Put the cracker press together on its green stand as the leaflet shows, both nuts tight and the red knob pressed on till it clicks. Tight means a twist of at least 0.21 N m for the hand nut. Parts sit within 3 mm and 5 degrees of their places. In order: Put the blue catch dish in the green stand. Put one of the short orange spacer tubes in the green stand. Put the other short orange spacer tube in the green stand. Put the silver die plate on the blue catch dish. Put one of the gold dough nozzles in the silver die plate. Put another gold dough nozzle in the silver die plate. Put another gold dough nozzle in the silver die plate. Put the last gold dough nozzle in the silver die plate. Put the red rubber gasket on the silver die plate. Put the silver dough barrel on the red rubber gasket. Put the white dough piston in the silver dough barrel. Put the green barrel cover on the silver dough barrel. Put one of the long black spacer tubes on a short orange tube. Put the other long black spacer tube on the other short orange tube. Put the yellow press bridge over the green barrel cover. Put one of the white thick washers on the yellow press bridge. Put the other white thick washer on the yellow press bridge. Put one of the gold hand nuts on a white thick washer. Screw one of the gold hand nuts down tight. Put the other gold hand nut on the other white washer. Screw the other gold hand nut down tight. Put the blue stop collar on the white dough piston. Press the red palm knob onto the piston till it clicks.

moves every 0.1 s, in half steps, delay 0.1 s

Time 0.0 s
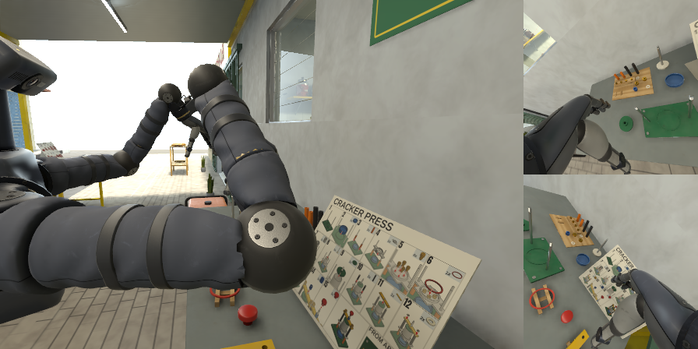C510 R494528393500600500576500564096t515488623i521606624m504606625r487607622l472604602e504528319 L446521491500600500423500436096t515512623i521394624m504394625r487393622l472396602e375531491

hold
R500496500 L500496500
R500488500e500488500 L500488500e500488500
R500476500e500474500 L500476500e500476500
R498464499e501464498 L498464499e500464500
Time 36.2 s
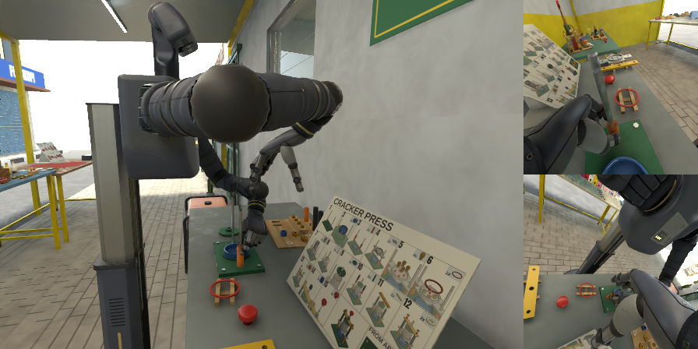C510 R508531408500600500409500542096t515487623i521606624m504606625r487607622l472603603e491490336 L483595457458589480461503592009t516468624i516435625m506455563r490457556l478458551e450555554

Lt500504500i500495500
Lt500510500i500493500m500501505r500502503l500502503
Li500496500m500502507r500503504l500501503
Lt499506500m500501508r500502506l501502506
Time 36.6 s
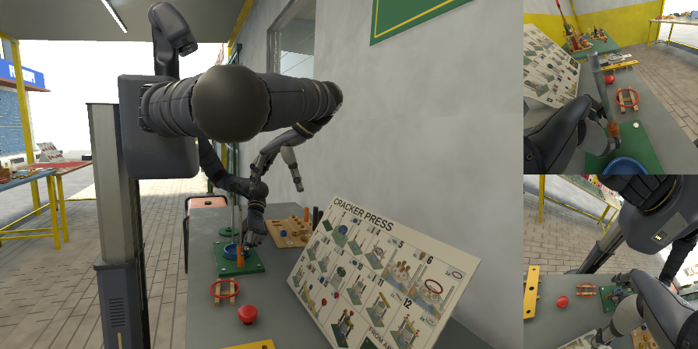C510 R508531408500600500409500542096t515487623i521606624m504606625r487607622l472603603e491490336 L483595457458589480461503592018t516475624i516428625m506455565r490458557l478459552e450555554

L500498502m500501507l501501503
L500484502r500500502
L500464500m500500503r500500502l500500502
L500436500i499500500r500500502
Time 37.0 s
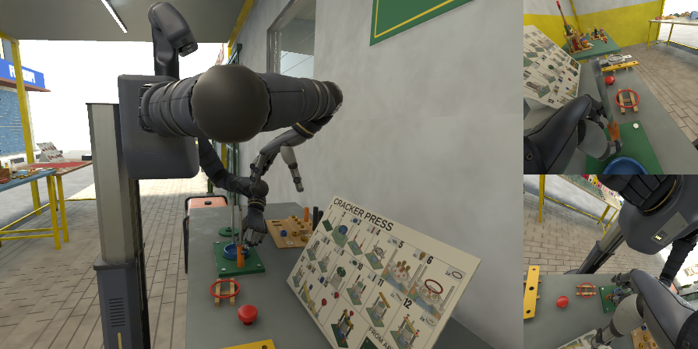C510 R508531408500600500409500542096t515487623i521606624m504606625r487607622l472603603e491490336 L483593457458589480461503592022t515479624i516428625m506457573r490459562l479460556e450555555

L498412500
L500398500r500500502l500500502
L500396500r500500502
L500394500
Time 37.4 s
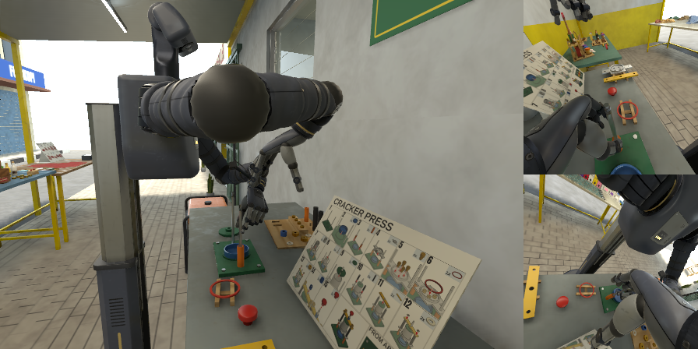C510 R508531408500600500409500542096t515487623i521606624m504606625r487607622l472603603e491490336 L483573457459589480461503592022t515479624i515427625m506456574r490460565l478460558e455551556

L500398502l501501501
L507414513500496502500
L518436526500492502500
L529464547500486500500
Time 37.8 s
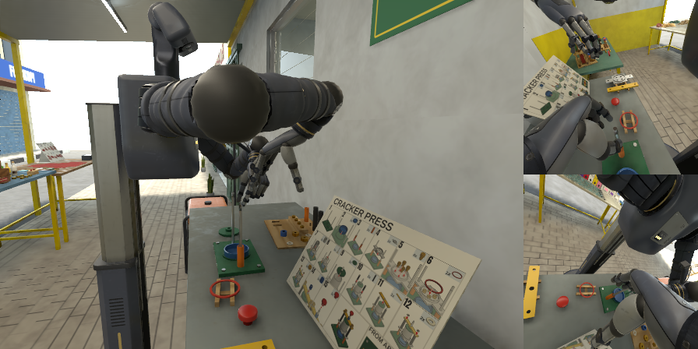C510 R508531408500600500409500542096t515487623i521606624m504606625r487607622l472603603e491490336 L484553459459589479459503591022t515479624i515427625m506456574r490460566l479461560e464545557

L538486566500478500500
L546502581500474502500
L552508588500472502500
L555512590500470500500
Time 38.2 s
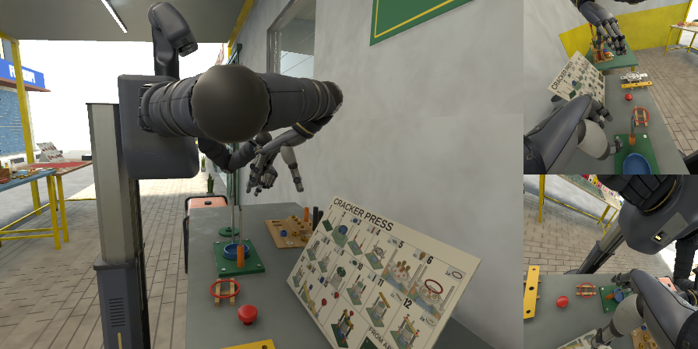C510 R508531408500600500409500542096t515487623i521606624m504606625r487607622l472603603e491490336 L492550472462589473446503584022t515479624i515427625m506456574r490460566l479461560e459540567

L555514588500470500500
L555520588502470502500
L553520590502470500500
L553522590500470500500
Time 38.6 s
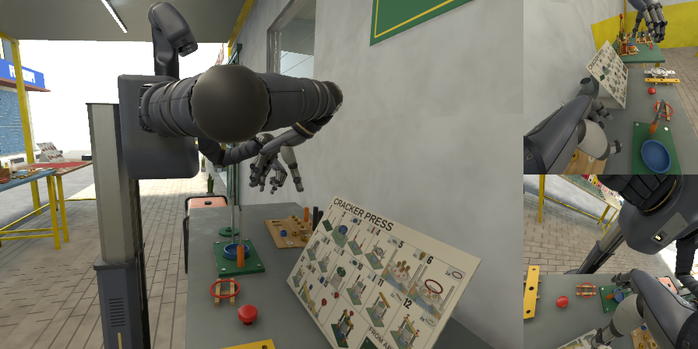C510 R508531408500600500409500542096t515487623i521606624m504606625r487607622l472603603e491490336 L504553491468588465428502570022t515479624i515427625m506456574r490460566l479461560e447536577

L553524588500470500500
L553524588502470500500
L552526588502470500500
L552528586500470500500
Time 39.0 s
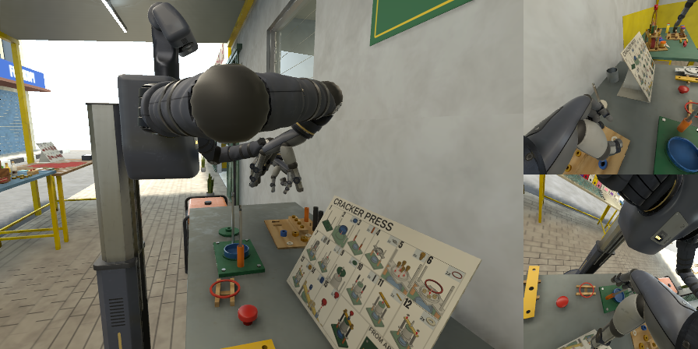C510 R508530408500600500409500542096t515487623i521606624m504606625r487607622l472603603e491490336 L518559514478588459413501549022t515479624i515427625m506456574r490460566l479461560e439532583

L552528586500470500500
L552530586502470500500
L554530586502470500500
L552532586500472500500
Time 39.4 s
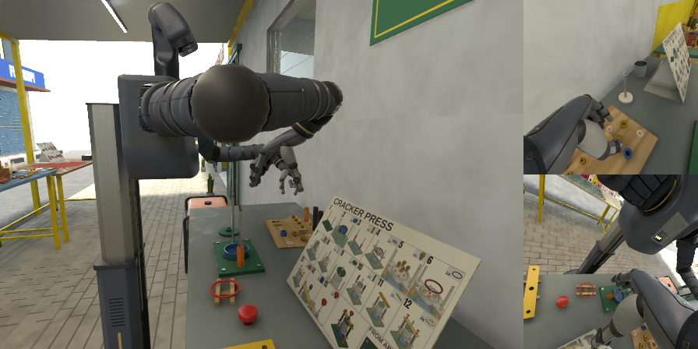C510 R508531408500600500409500542096t515487623i521606624m504606625r487607622l472603603e491490336 L528564530486588455405501531022t515479624i515427625m506456574r490460566l479461560e436531584

L552534584500472500500
L552536584502470500500
L550536581502470500500
L548540579500472500500
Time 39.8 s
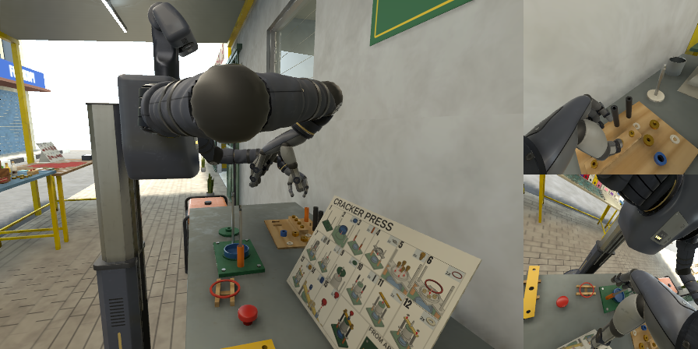C510 R508531408500600500409500542096t515487623i521606624m504606625r487607622l472603603e491490336 L540572549496588453400500509022t515479624i515427625m506456574r490460566l479461560e438532583

L547542573500474500500
L540544564502478500500
L533542552502482500500
L523538532502486498500
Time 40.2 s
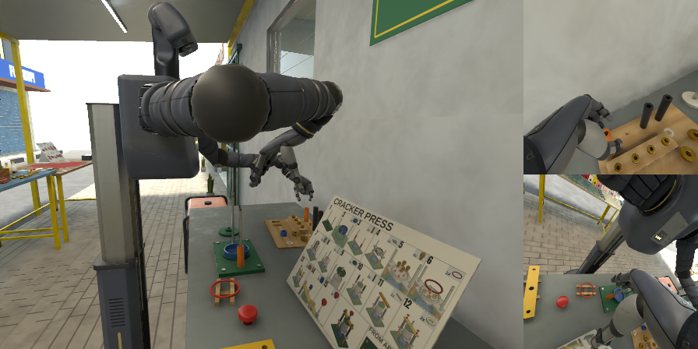C510 R508531408500600500409500542096t515487623i521606624m504606625r487607622l472603603e491490336 L550582567505588453401499488022t515479624i515427625m506456574r490460566l479461560e444535579

L512530519502492498500
L503518508
L502504502500498500500
hold
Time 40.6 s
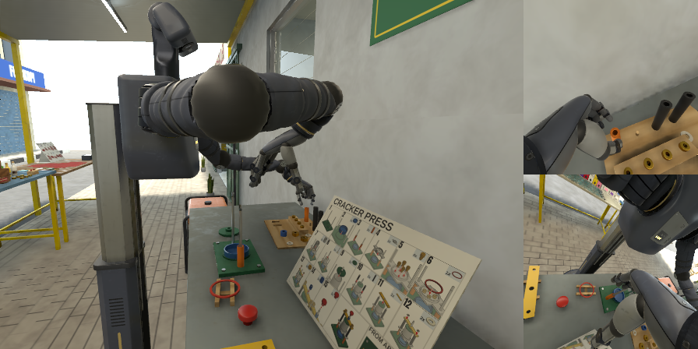C510 R508531408500600500409500542096t515487623i521606624m504606625r487607622l472603603e491490336 L553588571508588454401500483022t515479624i515427625m506456574r490460566l479461560e448537576

L500500498
hold
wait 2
L500508498
L502520496
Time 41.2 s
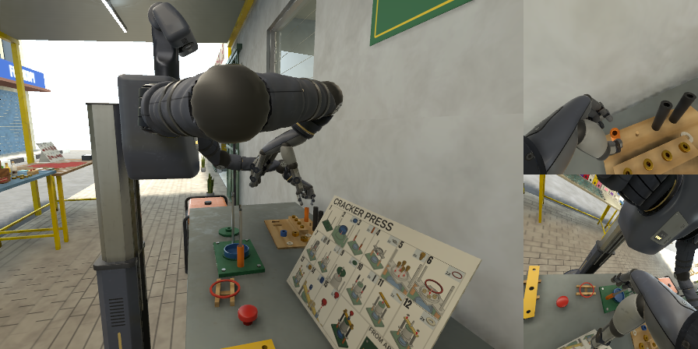C510 R508531408500600500409500542096t515487623i521606624m504606625r487607622l472603603e491490336 L553588571508588454401500483022t515479624i515427625m506456574r490460566l479461560e448537576

L502528498
L500528500
L498526500
L500522500t500496500i500504500
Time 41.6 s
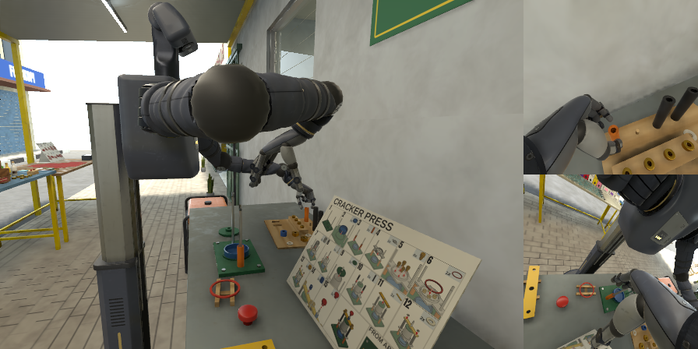C510 R508531408500600500409500542096t515487623i521606624m504606625r487607622l472603603e491490336 L554592571508588454401500483022t515479624i515427625m506456574r490460566l479461560e449539574

L500514500t500495500i500505500
L500504500t500495500i500505500
L500502500t500495500i500505500
Lt500496500i500505500
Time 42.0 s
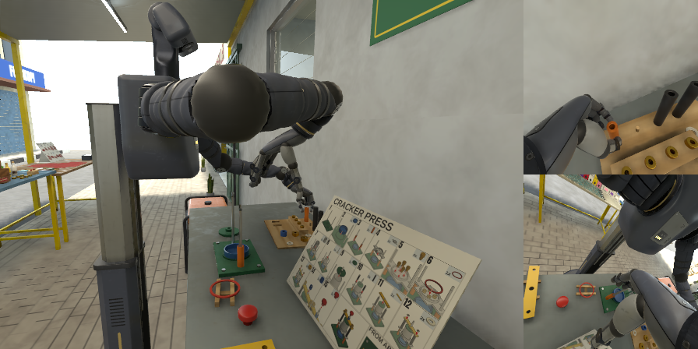C510 R508531408500600500409500542096t515487623i521606624m504606625r487607622l472603603e491490336 L553596571508588454401500483016t515475624i515431625m506456574r490460566l479461560e450540573

Lt500496500i500505500
Lt500496500i501505500
Lt500496500i501505500
Lt500499499i500502499
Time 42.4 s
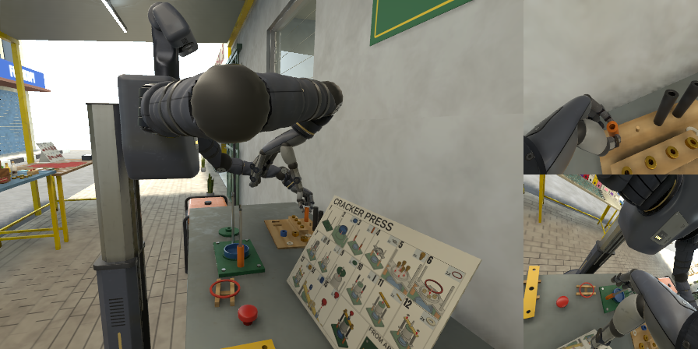C510 R508531408500600500409500542096t515487623i521606624m504606625r487607622l472603603e491490336 L554596571508588454401500483009t515471625i515436626m507456574r490460566l479461560e450540573

Lt500495498i500506498m500500499r500500499l500500499
L500498500t500490497i501510497m500500497r500500497l500500497
L500492500t501488497i502511497l501500497
L498482500m500500497r500500497
